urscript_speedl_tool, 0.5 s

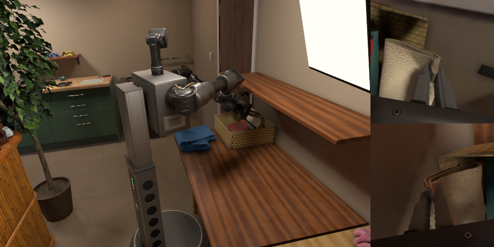R 441 612 1493, 90 41 13, -40 91 -8, 9. L 402 613 1719, 89 41 19, 40 -91 7, 9. Base. Camera 822, -2 40 92, 100 6 0

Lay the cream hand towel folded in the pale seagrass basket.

speedl(in_tool([0.000, 0.044, 0.013, -0.10, 0.01, 0.00]), a=5) # right
rq_move(244) # right
speedl(in_tool([0.000, -0.024, 0.001, 0.09, 0.04, 0.00]), a=5) # left
rq_move(243) # left
set_base([0.000, 0.000, 0.000])
